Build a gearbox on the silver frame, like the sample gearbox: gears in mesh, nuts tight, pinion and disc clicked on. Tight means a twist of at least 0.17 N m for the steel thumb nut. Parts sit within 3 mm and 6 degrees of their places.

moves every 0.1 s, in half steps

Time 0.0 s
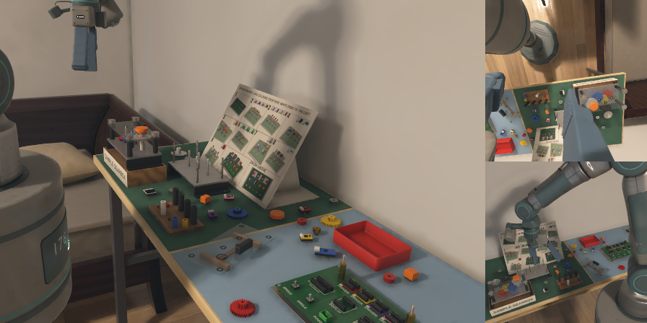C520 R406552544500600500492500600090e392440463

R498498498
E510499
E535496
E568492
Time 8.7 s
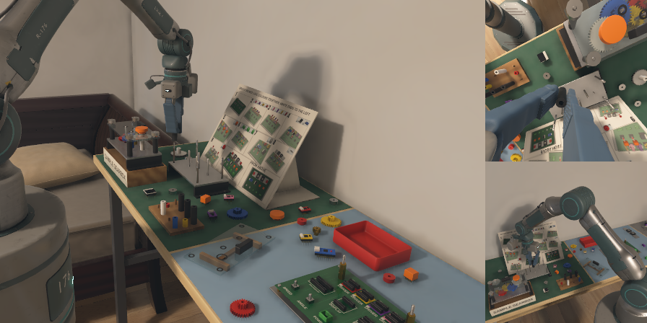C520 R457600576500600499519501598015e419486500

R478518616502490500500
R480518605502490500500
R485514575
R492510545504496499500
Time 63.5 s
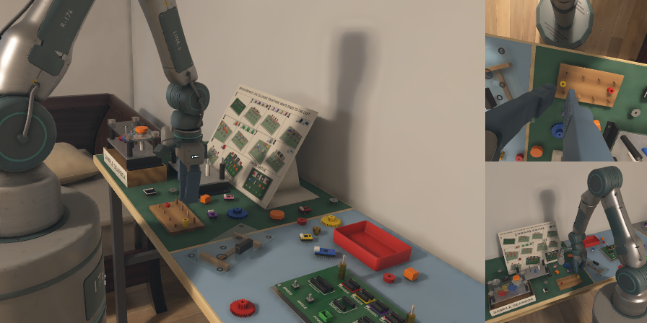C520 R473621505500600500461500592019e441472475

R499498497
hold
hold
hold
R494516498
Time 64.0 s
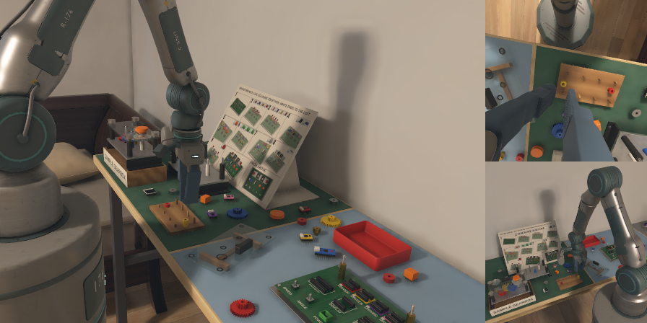C520 R473621505500600500461500592019e441472475

R493534497
R493546497
R494548498
R494542498
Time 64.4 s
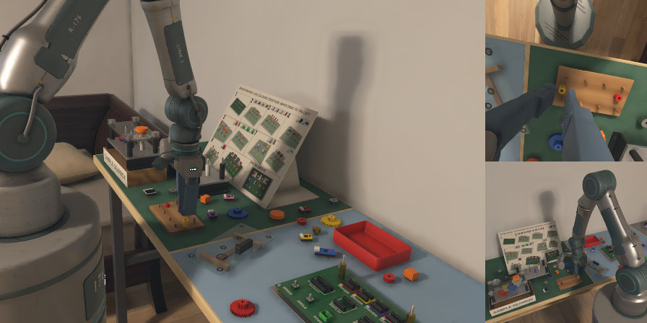C520 R472629505500600499461501592019e446477481

R496534498
R499526497
R499520497
R499510497
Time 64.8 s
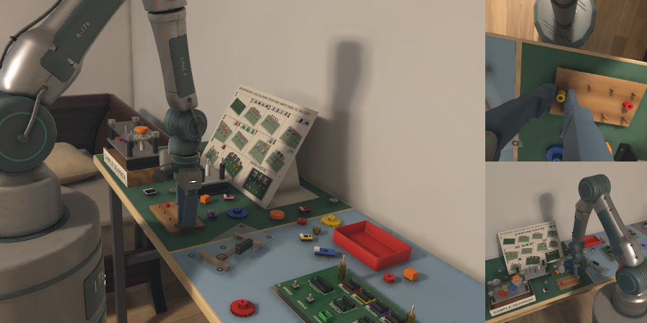C520 R472637505500600499461500592019e450482485

hold
hold
R499500497502500501490
R500500496
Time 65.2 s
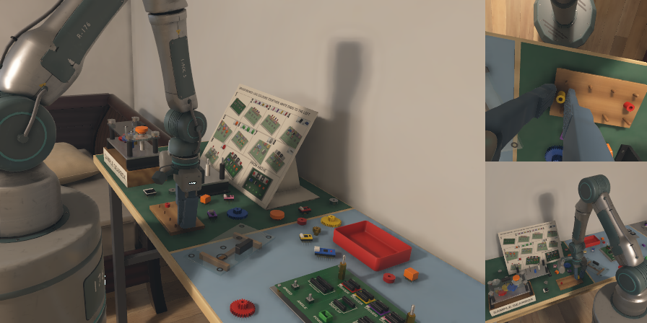C520 R472638505500600500461500592019e451482485

hold
hold
hold
R499498497
R499482497
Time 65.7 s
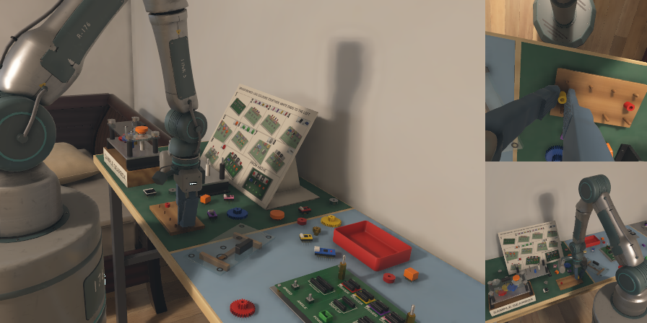C520 R472637504500600500461499592012e451482484

R498460499
R498424506500498500500
R497402516500490500500
R499414543500460500500
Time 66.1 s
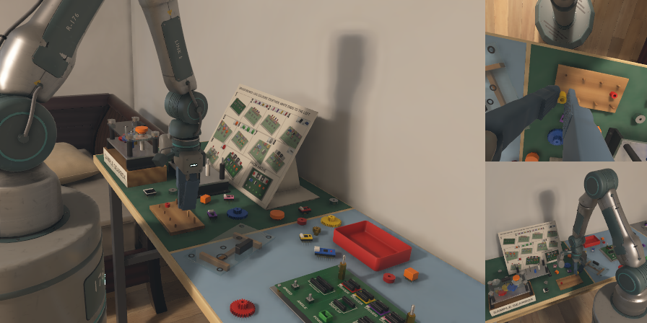C520 R472624506500600501458499591012e442473477

R500440571500430500500
R502458592498412499500
R500464598500410500500
R499468599501410502500
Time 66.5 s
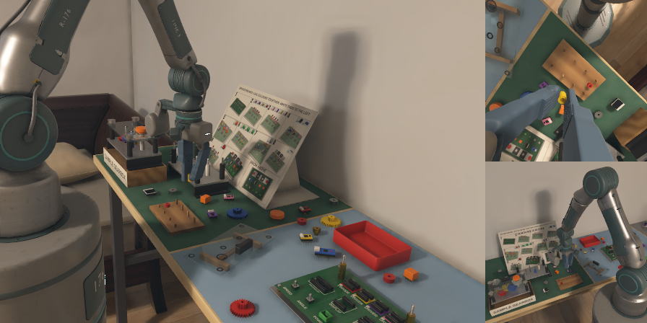C520 R472614524501600500415501553012e436472480

R500472599503410501500
R499480600502410499500
R500490600502410500500
R499498604502410500500
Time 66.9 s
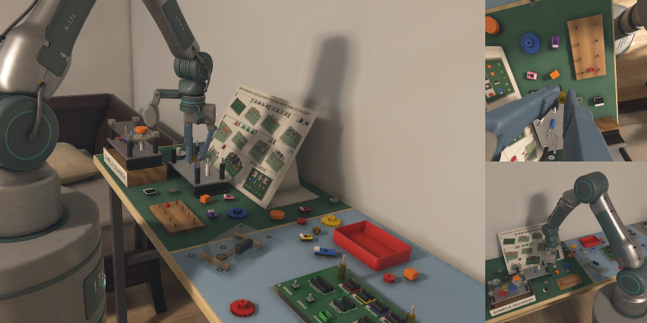C520 R472610543500600500400500497012e436477489

R500504605502412500500
R500510602502412499500
R499512599503410499500
R499512597503414499500
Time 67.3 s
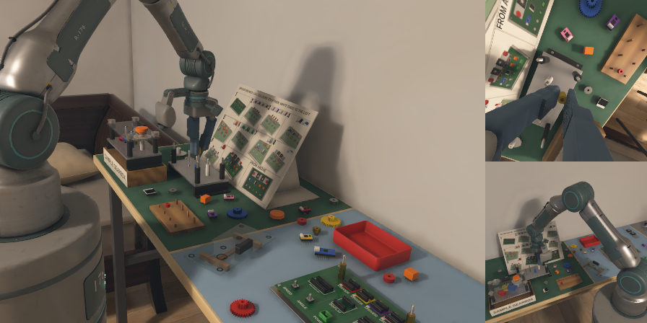C520 R473612567500600500428500430012e437488502

R499512589501422499500
R499508566502442499500
R499504539502462499500
R498498516
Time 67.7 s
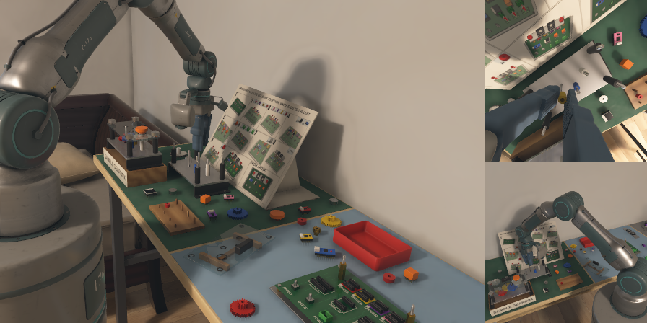C520 R473615582500600500465500406012e438497511

R499498504502494499500
hold
hold
hold
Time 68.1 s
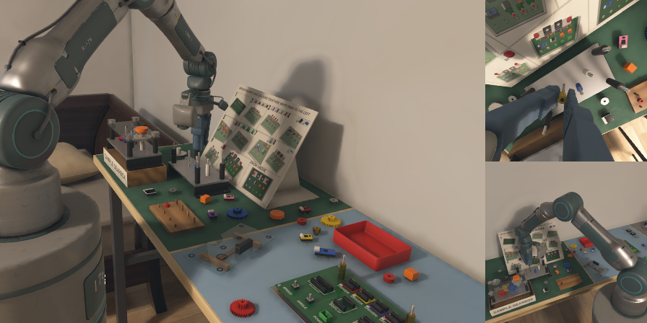C520 R473615583500600500468500405012e438497511

R497500497496502501500
R495502497491502503500
R495506497489500504500
R495506498491500505500
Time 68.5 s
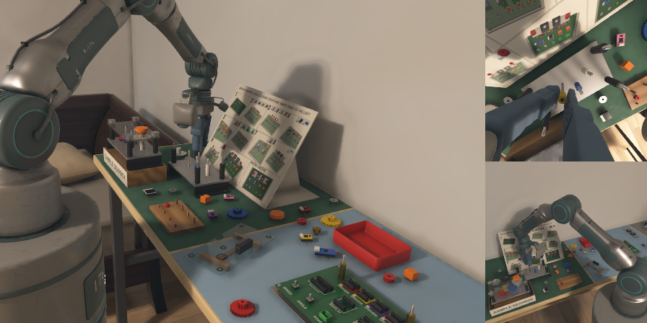C520 R473616583498600494467494406012e438500513

R497506497495500504500
R499506496
R499508496
R499508496
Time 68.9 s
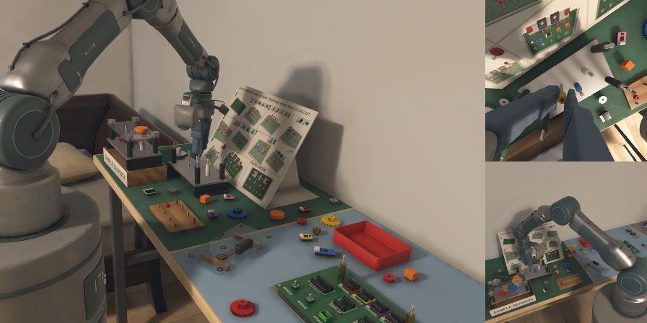C520 R473618583496600493467492406012e439503515

R497504499
hold
hold
hold
R499512498
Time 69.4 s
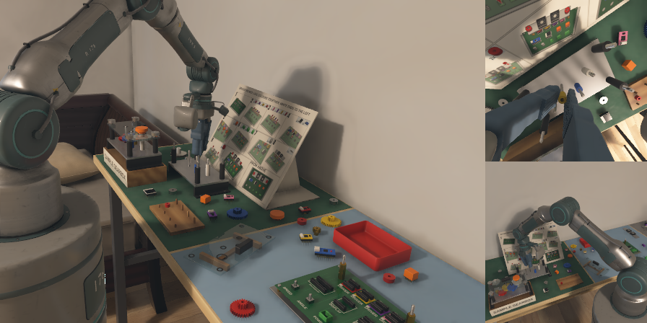C520 R472619583496600493467492406012e439503515

R499530498
R499544498499500498500
R499546498
R499538498
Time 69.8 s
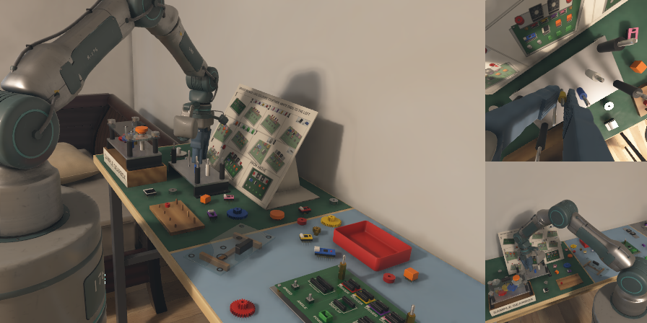C520 R473626583497600492467491406012e440508518

R499524498
R499510498
hold
hold
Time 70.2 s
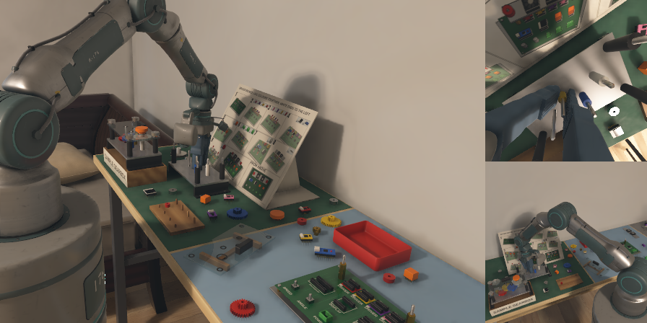C520 R473631583497600492467492406012e441510519

R499496498500500500517
hold
hold
hold
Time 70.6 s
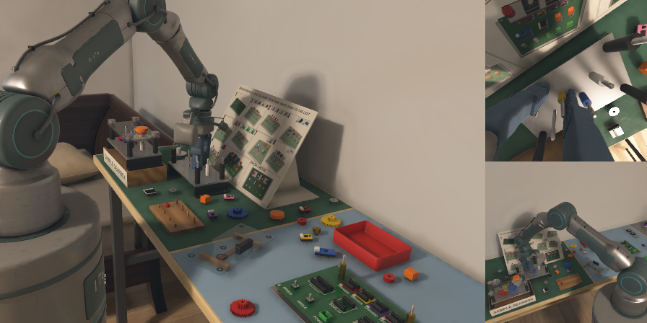C520 R473631583497600492467492406029e441510518

hold
R497496499
R497492497
R497478497
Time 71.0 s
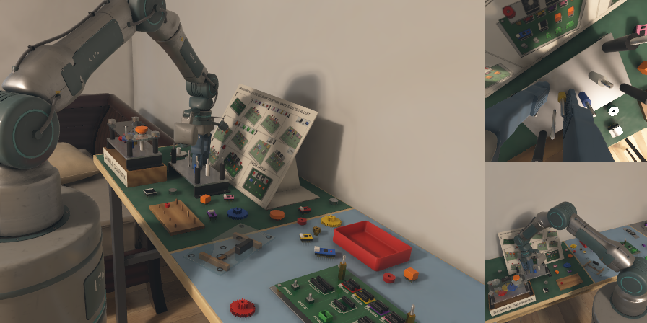C520 R473630583497600492467492406029e441510518

R497458499
R499424498
R497400492500504500500
R488414472500530500500
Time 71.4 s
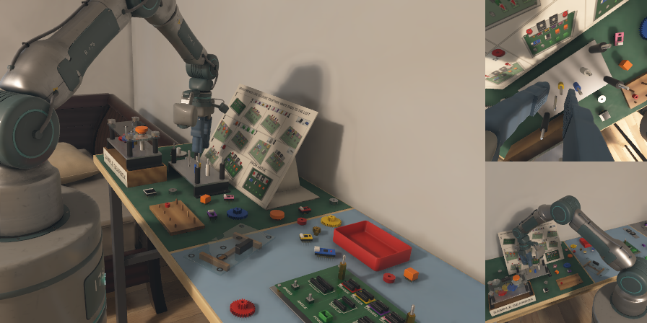C520 R472614582497600493464492407029e439502514

R481448452500558500500
R476478436502578499500
R474490429502586496500
R471496428500588497500
